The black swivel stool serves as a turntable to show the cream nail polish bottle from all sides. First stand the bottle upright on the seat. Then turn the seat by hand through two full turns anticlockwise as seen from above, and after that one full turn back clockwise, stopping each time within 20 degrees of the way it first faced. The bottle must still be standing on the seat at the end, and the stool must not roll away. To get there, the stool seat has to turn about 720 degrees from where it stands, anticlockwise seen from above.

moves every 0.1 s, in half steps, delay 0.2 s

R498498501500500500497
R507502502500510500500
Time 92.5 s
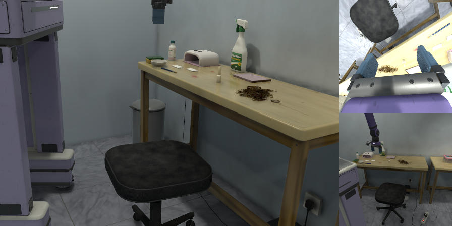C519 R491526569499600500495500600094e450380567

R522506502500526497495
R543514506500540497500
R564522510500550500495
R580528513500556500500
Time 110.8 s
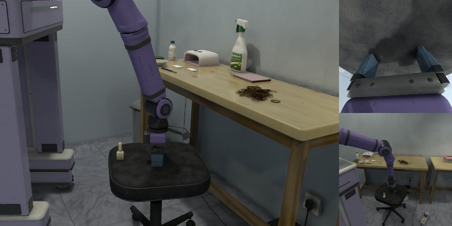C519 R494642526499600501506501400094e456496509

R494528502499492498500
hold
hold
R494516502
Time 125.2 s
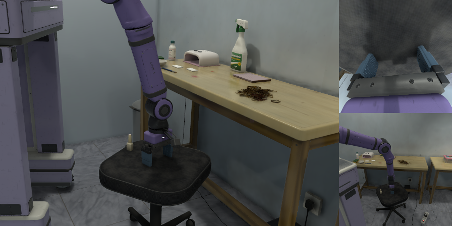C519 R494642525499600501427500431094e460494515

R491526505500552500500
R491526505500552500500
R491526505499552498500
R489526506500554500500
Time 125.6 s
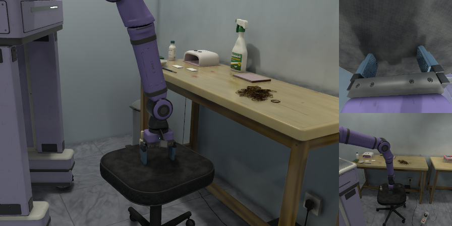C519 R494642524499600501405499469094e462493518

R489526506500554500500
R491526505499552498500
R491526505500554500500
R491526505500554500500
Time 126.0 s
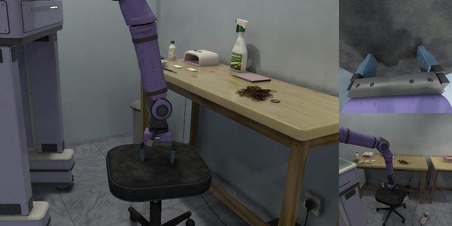C519 R494642524499600500400499507094e464492522

R491526505499552498500
R491526505499554498500
R492526506499554498500
R492526506499552498500
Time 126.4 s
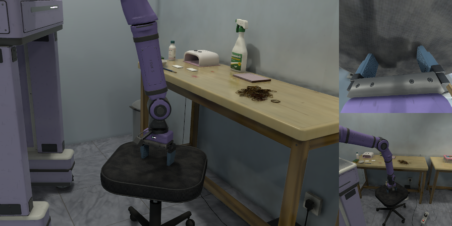C519 R494642524499600500415499553093e465492525

R494526505499554498500
R493526503499554498500
R493526503499552498500
R494526505499552498500
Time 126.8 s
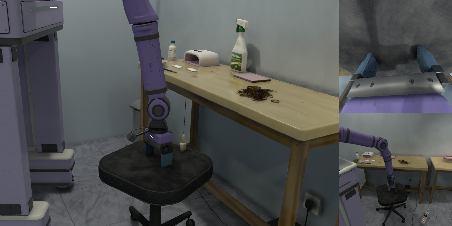C519 R494642524499600500446499584094e466491528

R494526505499554498500
R494526505499554498500
R493526503499554498500
R494526505499552498500
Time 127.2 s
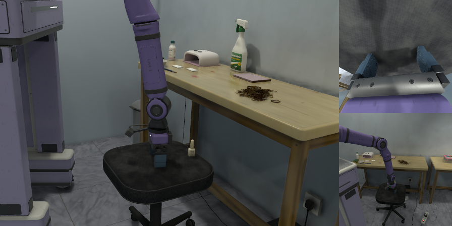C519 R494642525499600500487499599094e466491530

R494526505499552498500
R494526502499554498500
R494526502499554498500
R494526502499554498500
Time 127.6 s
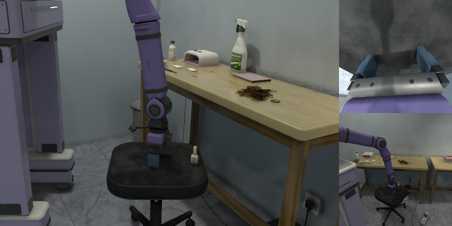C519 R494642525499600500529500596094e467491533

R494526502499552498500
R494526502499552498500
R494526502499554498500
R494526502499554498500
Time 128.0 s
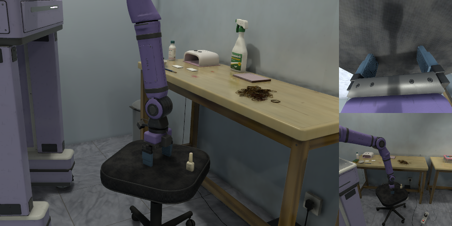C519 R494642525499600500567500574094e468491536

R494526502499552498500
R494526502499552498500
R494526502499554498500
R494526502499554498500
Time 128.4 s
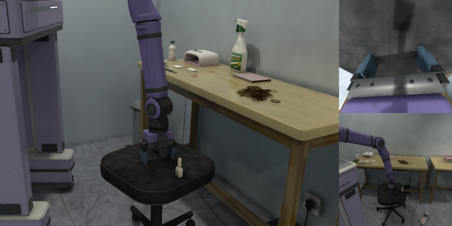C519 R494642525499600500592501539094e468492539

R494526502499552498500
R494526502499554498500
R494526502499554498500
R494526502499552498500
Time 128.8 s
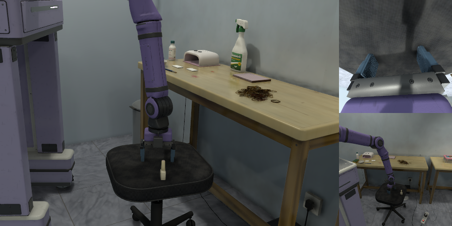C519 R494642525499600500600501496094e469492542

R494526502499552498500
R493526501499554498500
R494526499499554498500
R494526499500552500500
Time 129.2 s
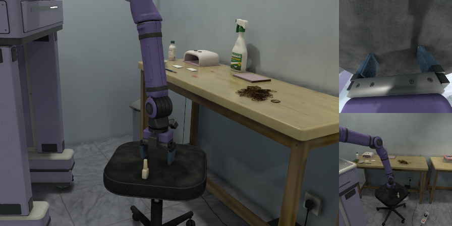C519 R494642525499600500589501454094e469493546

R493526501500552500500
R491526502500554500500
R491526502500554500500
R491526502500550500500
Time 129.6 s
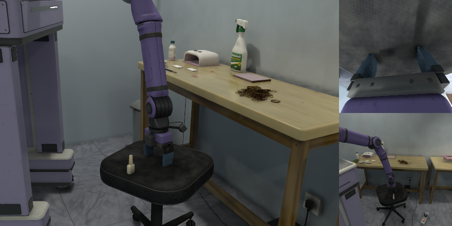C519 R494642525499600500565501424093e469494550

R491526502500546500500
R491526502500538500500
R490526500500528500500
R490526500500516500500
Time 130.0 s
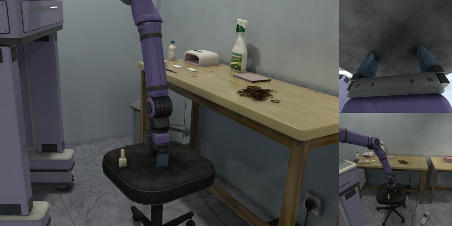C519 R494642525499600500525500403093e469495554

R490526500500506500500
R490526500500502500500
hold
hold
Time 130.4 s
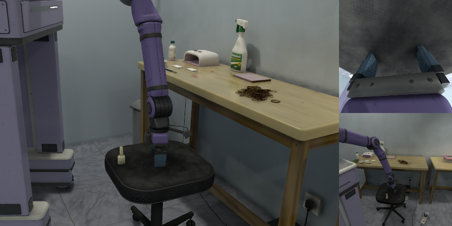C519 R494642525499600500515500401093e469495556

hold
R490514500
R490502500
R490484500
R493466501
R500440500
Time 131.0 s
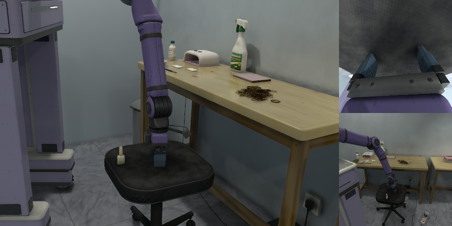C519 R494642525499600500514500401094e469495555

R500422500
R500408500
R499404498500500500500
R497406500e514406499
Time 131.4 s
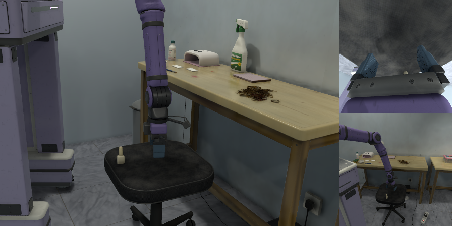C519 R493631525499600500514500401094e473482553

R497416500e509418505
R498434501e505438506
R498456501e503460507
R498478501e501482507
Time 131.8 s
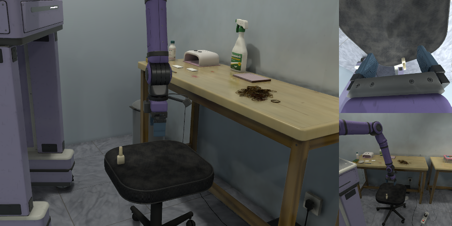C519 R493611525500600500514500401094e476461551

Re499496506
hold
hold
hold
